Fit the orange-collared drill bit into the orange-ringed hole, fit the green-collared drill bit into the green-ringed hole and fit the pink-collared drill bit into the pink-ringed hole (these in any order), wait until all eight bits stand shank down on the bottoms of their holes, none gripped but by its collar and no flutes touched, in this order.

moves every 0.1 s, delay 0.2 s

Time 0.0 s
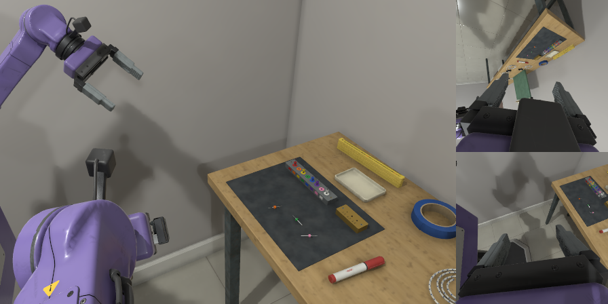C535 R466599337490571569597490524094e488550217 L447593440576562481549463579094e350614418

hold
B501500496
B504500487
B507500473
L502500499 B511500458
R502500499 L503500499 B515499445
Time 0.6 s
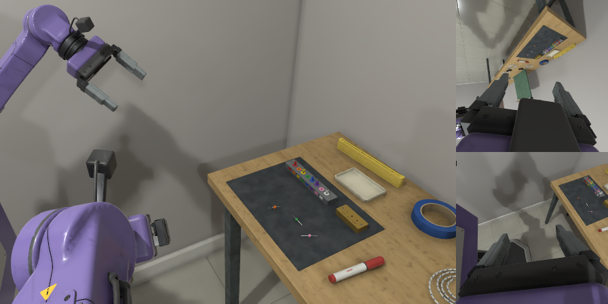C535 R467599336492571570597490522094e488550217 L450592439576562480551463578094e352614419

B518499435
B520499427
L501500499 B521498422
R500500499 B522498418
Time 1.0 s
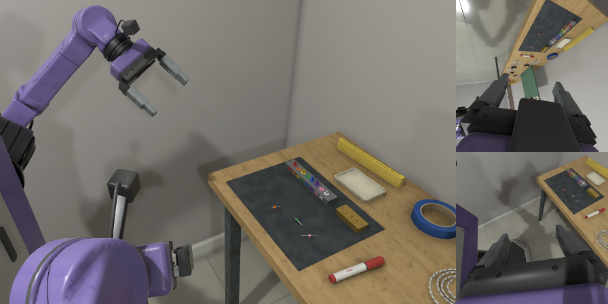C535 R478599326502571570599490507094e480550206 L476593430572562468562463569094e374614426

L501500499 B522498418
B522498422
B521498425
B519499433
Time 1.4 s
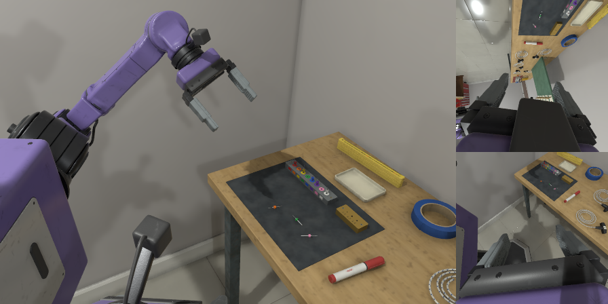C535 R489599310518571568598490484094e464550192 L511593411563562453576463553094e409614430

B516499442
B513499454
L498499501 B509499466
R499500501 B505500481
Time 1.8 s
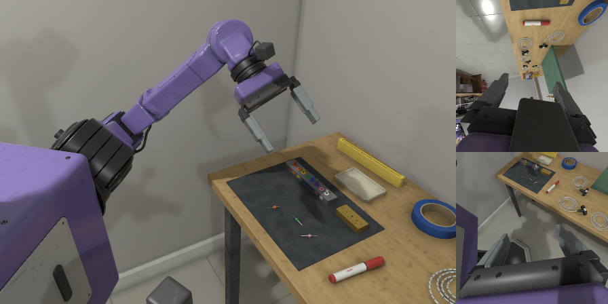C535 R495599294530571563594490467094e449550183 L536593391553562443585463539094e440614427

L498500502
R499500502
L498500502
hold
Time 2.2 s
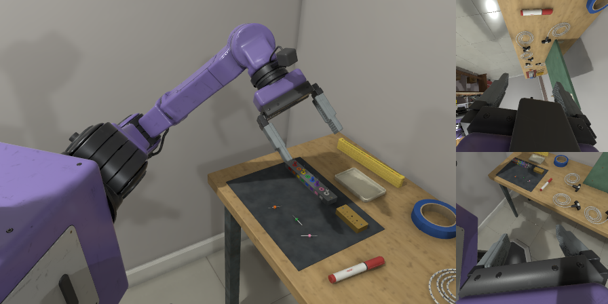C535 R496599290533571562592490462094e443550181 L541593385550562440586463535094e451614425

hold
hold
hold
L501507503498495500500
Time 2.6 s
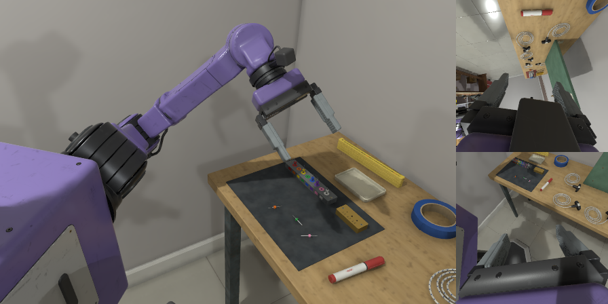C535 R496600291533571562592490462094e443550181 L541593385551562440586463535094e450614425

L503516507497489500492
L505529515494480501500
L505537521493474501489
L504538523493474501500
L503534522494477501500e469520477
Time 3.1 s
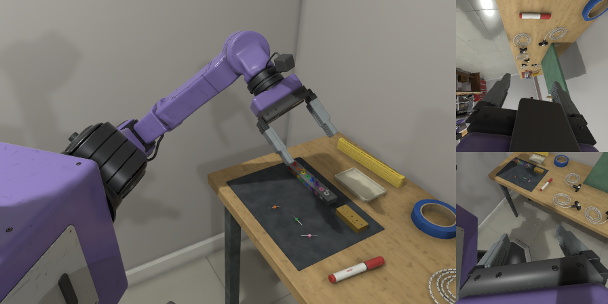C535 R496600291533571562592490462094e443550181 L542597387556561444582465544086e447618422

L502530520495481501500e460493490
L502528519495482501488e446455504
L501527519495483501500e439420514
L499525518495484501500e447397515
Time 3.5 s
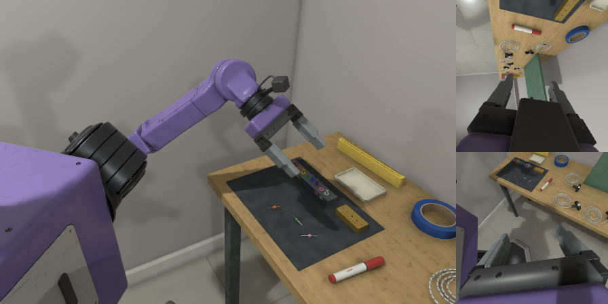C535 R496599291533571562592490462094e443550181 L543609394569557456568470567075e436625415

L499525518495484500500e464393510
Re500497500 L500525519496483500488e481400505
L499534526494478501500e494414501
L497542532493473501493e507429501
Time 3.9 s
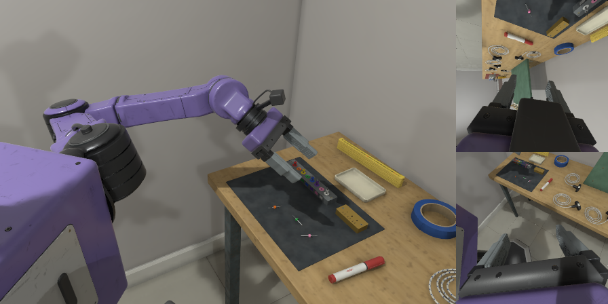C535 R496599291533571562592490462094e443549181 L543617400575556466554475580063e418596420

L496543532493473501500e513450502
L495536526494477500500e507482502
L495530520494481500500e496520500
L495529518494482500500e488542498
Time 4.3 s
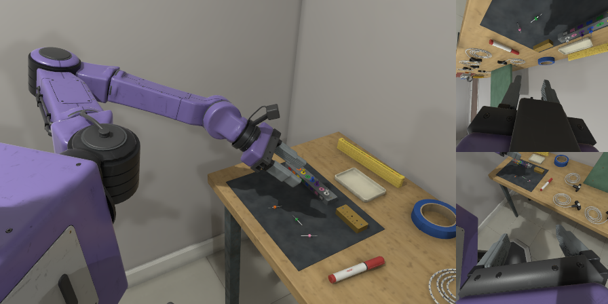C535 R496599291533571562592490462094e443549181 L543629410581556484531481593044e418572420

Re500496500 L494533521494478501500e489547497
Re500501500 L492538522493474502497e494540497
L490542522492470502500e497537497
L489541520492468501500e501536497
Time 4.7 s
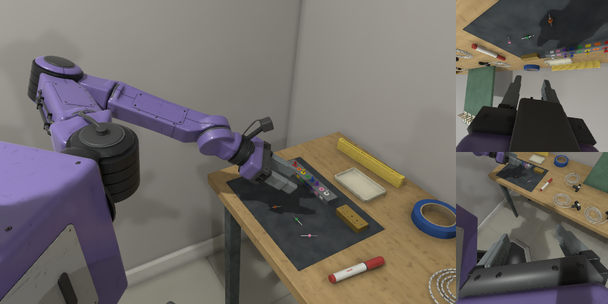C535 R496599291533571562592490462094e443549181 L541640416583555498510488599044e417580420

L490534515493472500500e501531497
L491526509494477500500e502526497
L494516505496485500500e502517498
hold
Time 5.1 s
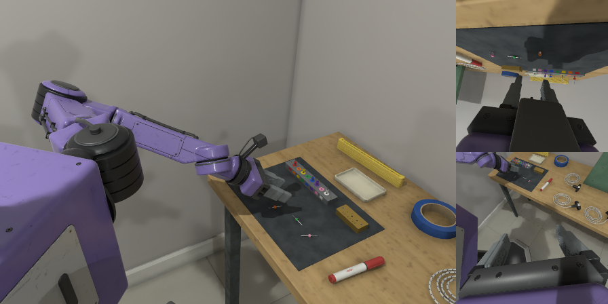C535 R496599291533571562592490462094e443549181 L538653423579558520477497597041e416592419

hold
hold
hold
L499506499500501501493
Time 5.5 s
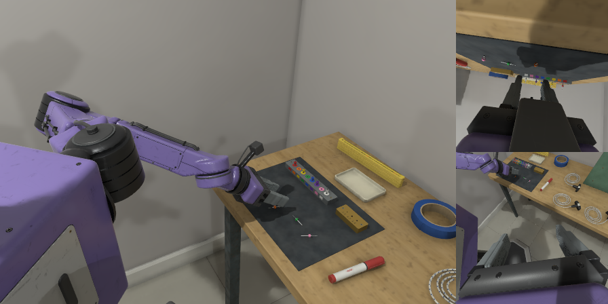C535 R496600291533571562592490462094e443550181 L536657424576558528465500594041e416596418

L497511499500502501483e502497502
L496516499500503501500e503498502
L496517499500504501500e503496503
L497515499e503497503
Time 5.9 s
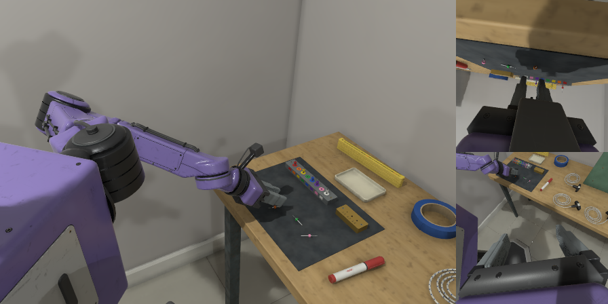C535 R496599291533571562592490462094e443550181 L536659424576559528466500594024e417596419

L498511500e504498503
L499507500e504497503
L500505500e504498503
Le504497503
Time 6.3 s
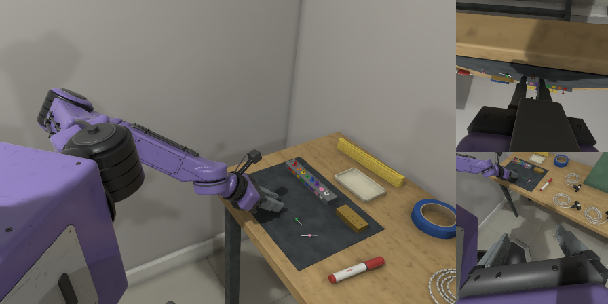C535 R496600291533571562592490462094e443549181 L535664423576559525469500595024e418595420

hold
L500501500
L500501500500500500500
hold
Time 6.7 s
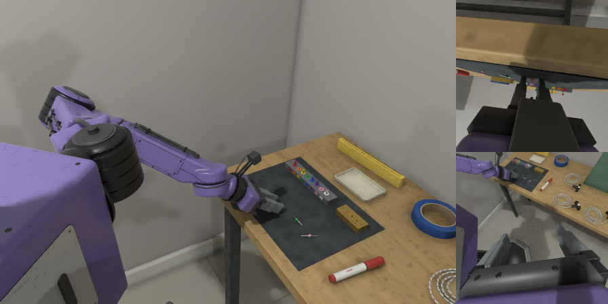C535 R496600291533571562592490462094e443550181 L535665424576559525469500595024e419594420

hold
hold
L501500500500500500494e502497502
L501499500500500500489e505493504
L501500500e506492505
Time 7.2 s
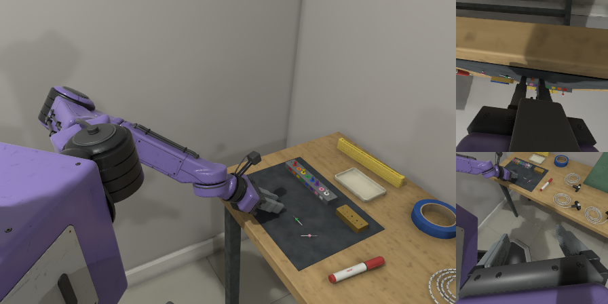C535 R496599291533571562592490462094e443550181 L535665424577559525469500595024e419594420

hold
L500501500
hold
hold
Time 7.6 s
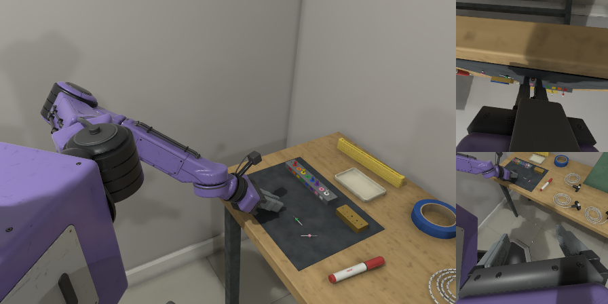C535 R496600291533571562592490462094e443550181 L535665424577559525469500595013e420592421

L500501500500500501487
hold
hold
L500501500500500500500
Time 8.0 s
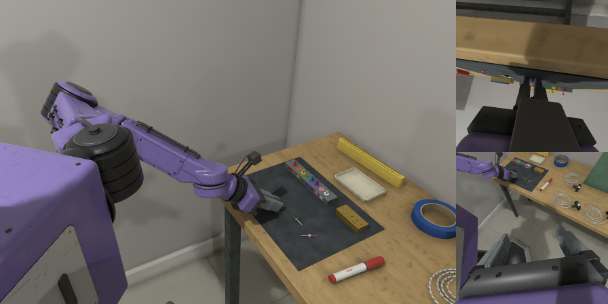C535 R496599291533571562592490462094e443550181 L535665424577559525469500595006e420592422

L500500500
L500498500e502494502
L500494500e504490503
L501486500e504480505
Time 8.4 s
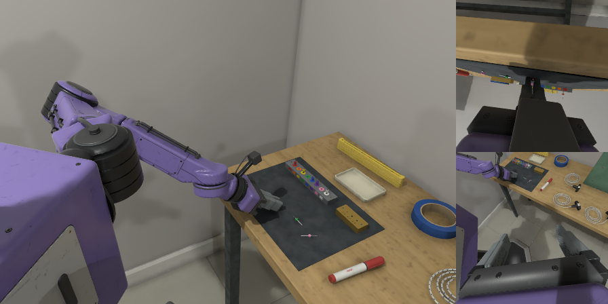C535 R496599291533571562592490462094e443550181 L535665424577559525469500595006e420592422

L500480500e504473505
L500482500e505476504
L500489499e503486502
hold
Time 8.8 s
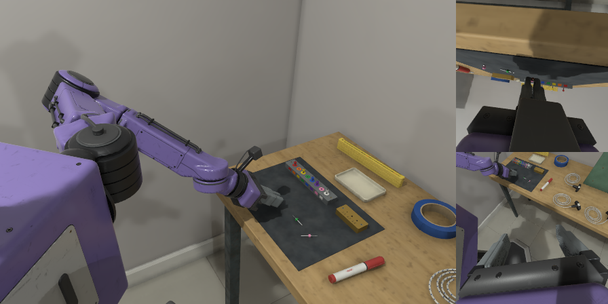C535 R496600291533571562592490462094e443550181 L535660424576559525469500595006e422587423

hold
hold
L501499499503504501500
L502497499507509503500
L504495498513516506500
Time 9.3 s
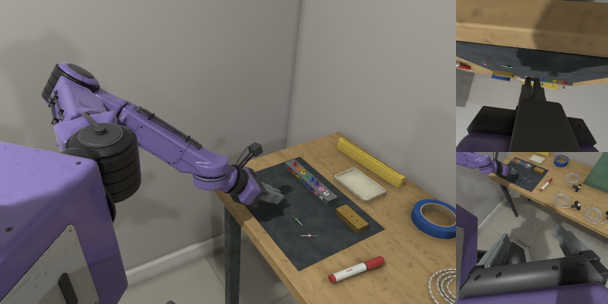C535 R496600291533571562592490462094e443549181 L535659423576559525469500595006e422583423

L504494499518522508500
L506493500520525509500
L506493502521527509500
L506493504521527509500
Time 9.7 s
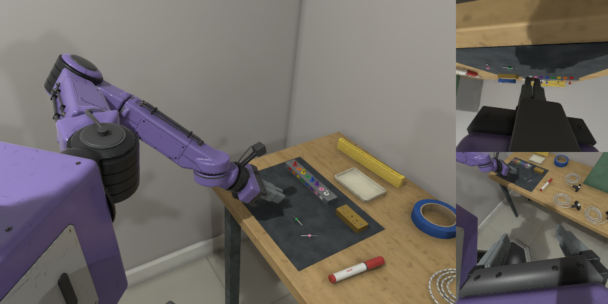C535 R496600291533571562592490462094e443549181 L536657423577560521483487598006e425578425

L506493505522527509500
L506493507522526509500
L506494509521526509500
L506494511521526509500
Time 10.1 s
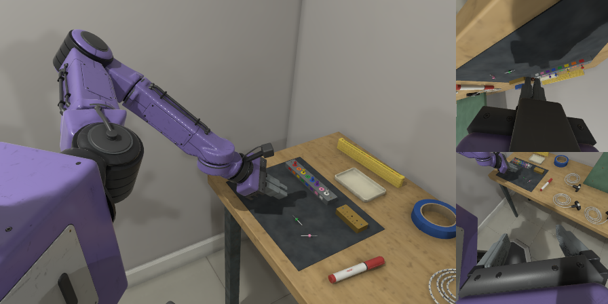C535 R496600291533571562592490462094e443549181 L538655424576564513515463592006e432566426

L506495513521526509500
L506495514521527509500
L506496516522527509500
L506496518522527510500
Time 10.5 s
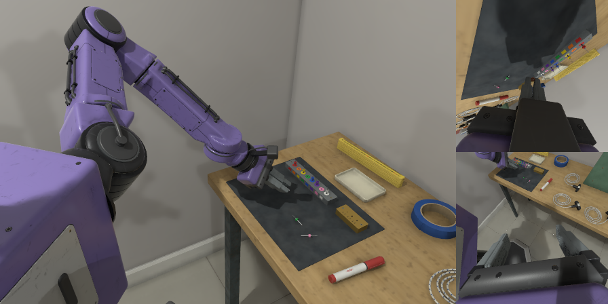C535 R496600291533571562592490462094e443549181 L540653427572569507544446572006e441556425

L507496519522526510500
L507497520521526510500
L507498520521526509500
L506499520521526509500
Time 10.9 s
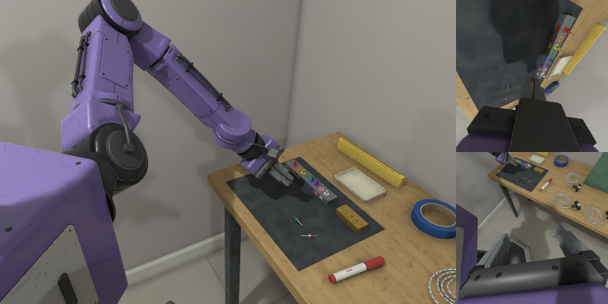C535 R496599291533571562592490462094e443549181 L542652433566575504568438539006e450548423

L506499521522526509500
L507499522522526509500
L507500522522527509500
L508501522521526510500
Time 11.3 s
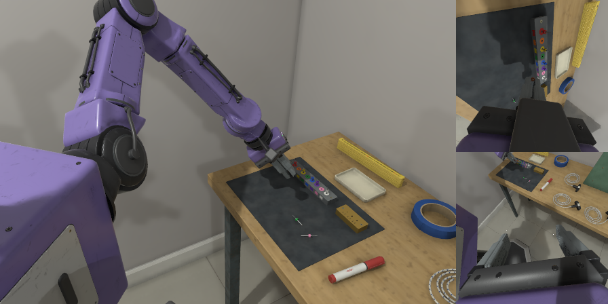C535 R496599291533571562592490462094e443549181 L545651440559580504580441502006e458545421

L507502521521526510500
L508503521522526510500
L508504521522526509500
L508505520522526509500
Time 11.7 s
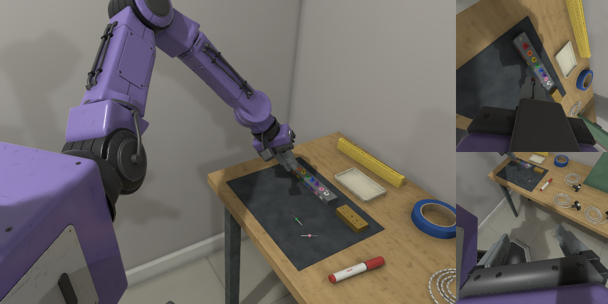C535 R496599291533571562592490462094e443549181 L547652447552585508581453464006e465544420

L508506519521526509500
L509507517521527509500
L509507516521526509500
L508507512518522508500
